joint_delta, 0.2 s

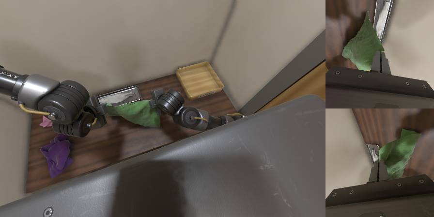R joints 15 21 -57 124 29 -86 120, 456 -98 217, 58 17 -80, -81 1 -59, 2. L joints 94 13 -124 135 -71 -60 117, 458 113 294, 61 -22 -76, 78 -1 63, 2. Torso joints 943. Base. Camera 111 -22 819, 43 -16 -89, -34 -94 0

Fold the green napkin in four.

R455436595479496543388501 L555495512502518513487501 B500500500
